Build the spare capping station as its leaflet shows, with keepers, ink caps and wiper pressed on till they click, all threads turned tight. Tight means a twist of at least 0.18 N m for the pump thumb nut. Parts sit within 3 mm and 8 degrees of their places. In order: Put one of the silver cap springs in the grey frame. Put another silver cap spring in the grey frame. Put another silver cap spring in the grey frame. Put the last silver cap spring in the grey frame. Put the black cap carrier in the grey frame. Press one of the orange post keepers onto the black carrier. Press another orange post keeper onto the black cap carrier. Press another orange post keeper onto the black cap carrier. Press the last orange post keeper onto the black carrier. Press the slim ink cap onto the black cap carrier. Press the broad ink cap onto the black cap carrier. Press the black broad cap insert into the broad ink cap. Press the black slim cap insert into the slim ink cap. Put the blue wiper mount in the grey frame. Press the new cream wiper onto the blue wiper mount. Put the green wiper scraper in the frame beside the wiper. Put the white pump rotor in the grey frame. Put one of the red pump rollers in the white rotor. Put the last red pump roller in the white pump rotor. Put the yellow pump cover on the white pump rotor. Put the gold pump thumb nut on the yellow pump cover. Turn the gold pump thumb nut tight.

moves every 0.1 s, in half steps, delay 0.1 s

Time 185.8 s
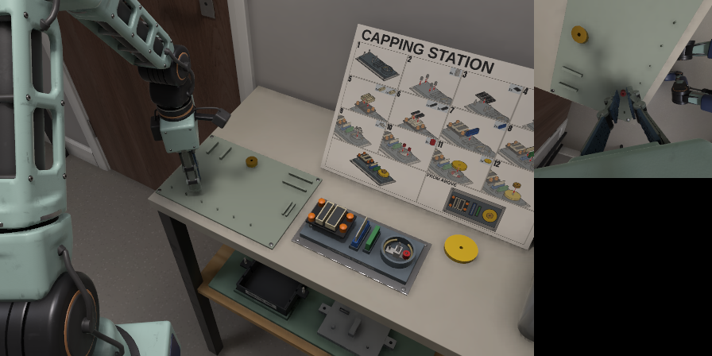C547 R450686423500600501514501401019e436547370

R500506500
hold
hold
R500500500500500500489
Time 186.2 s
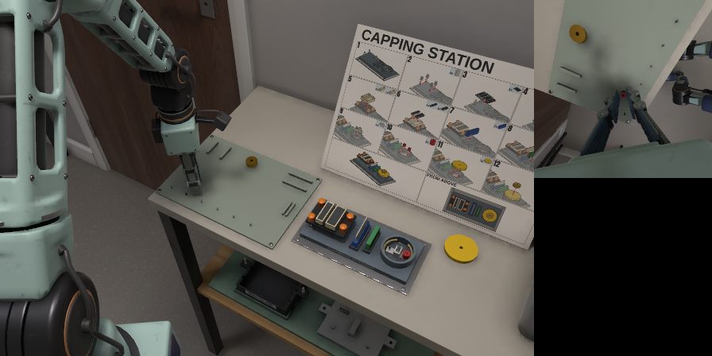C547 R450687423500600501514501401018e436547371

hold
hold
hold
hold
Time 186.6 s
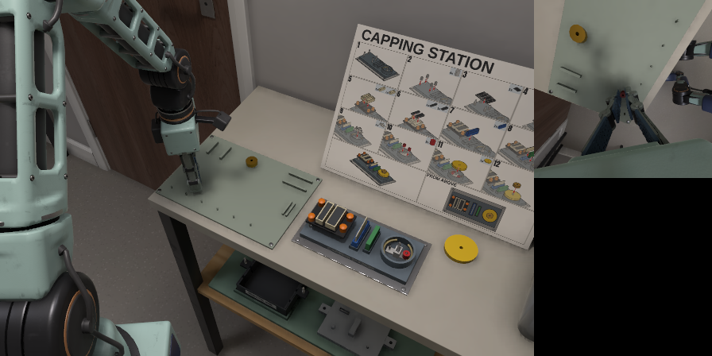C547 R450687423500600501514501401012e436547371

R500500500500500500495
hold
hold
R501484498500502500500
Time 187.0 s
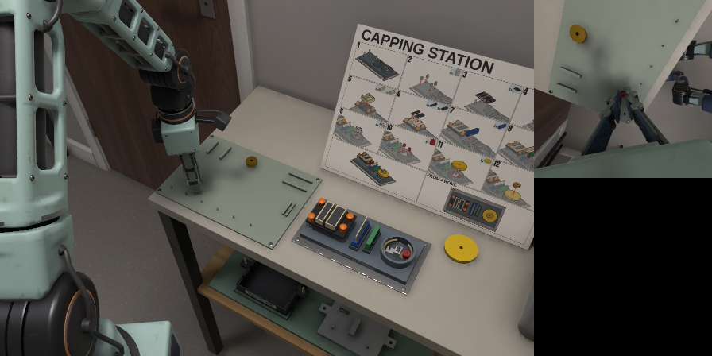C547 R450687423500600501514501401011e436547371

R503466497
R515446492500504500500
R533436484500508500500
R557448472499510502500
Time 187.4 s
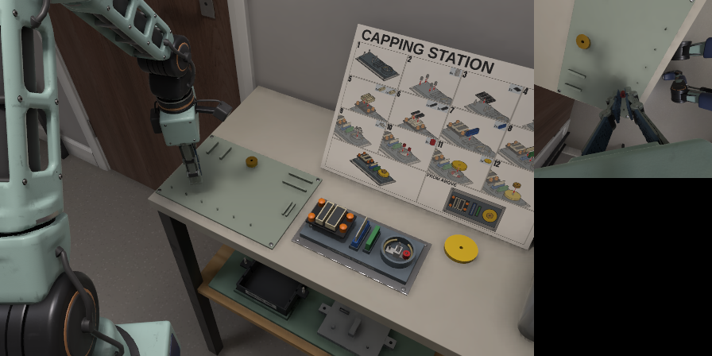C547 R454676421500600501510501401011e436541364

R577470461498512501500
R589488456498514499500
R591496455500514500500
R592500453500514500500
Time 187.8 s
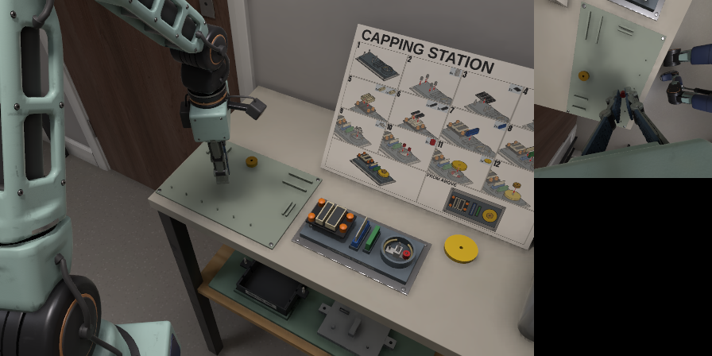C547 R472672412499600501500501400011e444538358

R589502454499516498500
R589500454499516498500
R589500454499516498500
R593500455500516500500
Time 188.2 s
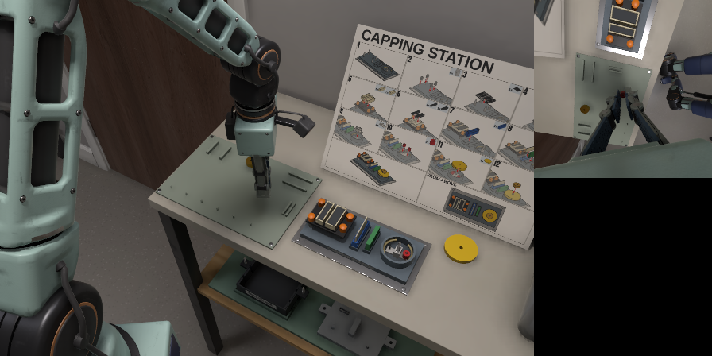C547 R492672402500600501488501401011e452538356

R591500455500516500500
R591500455501516498500
R589500454501516498500
R591500455498516499500
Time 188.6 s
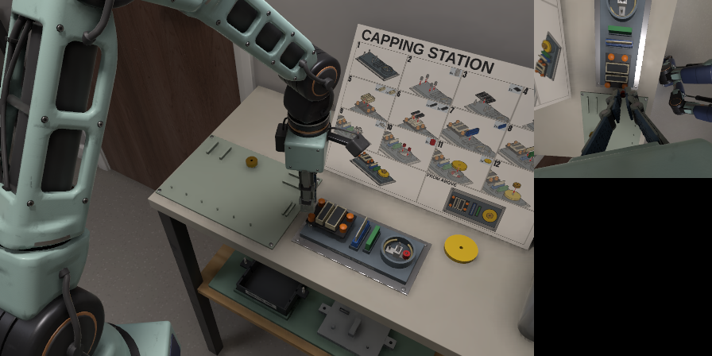C547 R512672392500600501476501403011e462540355

R591500455498514499500
R589502454501514498500
R587502456501512498500
R580504460501510498500
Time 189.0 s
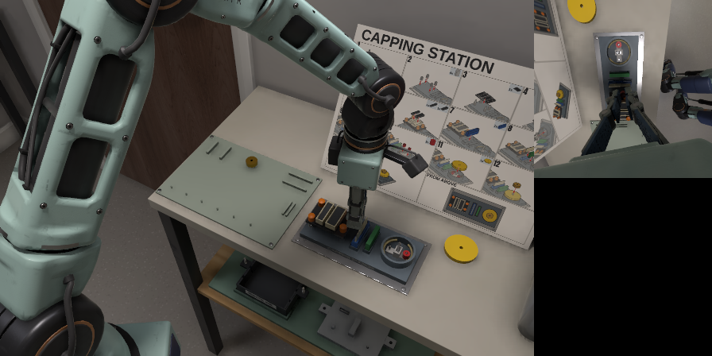C547 R532672383500600500466500406011e472545353

R567508467501508498500
R544518477
R524528488500502500500
R509526498
